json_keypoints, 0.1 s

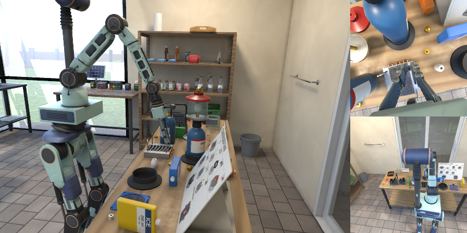R 529 50 115, 27 1 -96, 8 -100 1, 16. Base. Camera 833 -1148 573, -21 94 -26, 98 22 3
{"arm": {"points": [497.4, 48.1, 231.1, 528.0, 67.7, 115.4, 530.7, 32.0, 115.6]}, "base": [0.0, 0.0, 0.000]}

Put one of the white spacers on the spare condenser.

{"arm": {"points": [496.5, 48.6, 228.0, 526.9, 65.5, 112.2, 529.2, 35.6, 112.3]}}
